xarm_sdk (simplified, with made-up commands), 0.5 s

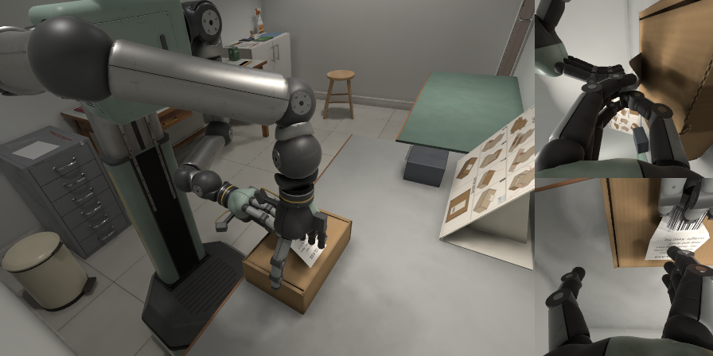R 621 -80 919, 1 -8 -100, -5 100 -8, 118, tips 0 -69 145, 23 68 146, 0 67 147, -23 68 146. L 541 -13 911, 98 8 -16, -17 16 -97, 0, tips 0 5 144, 23 7 142, 0 -8 146, -23 1 146. Base. Camera 845 -384 1388, -55 60 -58, 78 62 -9
right.set_servo_cartesian([621.3, -79.7, 918.6, -175.6, 0.1, -176.9])
right.set_gripper_position(796)
right.move_thumb(0.0, -68.6, 145.1)
right.move_index(23.0, 67.7, 146.5)
right.move_middle(0.0, 67.2, 146.7)
right.move_ring(-23.0, 67.5, 146.3)
left.set_servo_cartesian([540.8, -12.7, 911.3, -99.3, 10.0, -86.7])
left.set_gripper_position(0)
left.move_thumb(0.0, 4.5, 143.7)
left.move_index(23.0, 7.3, 142.0)
left.move_middle(0.0, -7.7, 146.4)
left.move_ring(-23.0, 0.6, 146.4)
base.move(0.0, 0.0, 0.0)

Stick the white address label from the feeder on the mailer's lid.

right.set_servo_cartesian([619.5, -75.0, 888.7, -175.5, 0.1, -176.9])
right.set_gripper_position(795)
right.move_thumb(0.0, -69.0, 144.8)
right.move_index(23.0, 67.6, 146.6)
right.move_middle(0.0, 66.9, 146.5)
right.move_ring(-23.0, 67.6, 146.2)
left.set_servo_cartesian([543.9, -12.3, 908.1, -99.3, 10.0, -86.7])
left.move_thumb(0.0, -4.6, 139.6)
left.move_index(23.0, 7.2, 142.0)
left.move_middle(0.0, 13.1, 135.4)
left.move_ring(-23.0, 1.7, 146.0)
base.move(0.1, -0.2, 0.0)
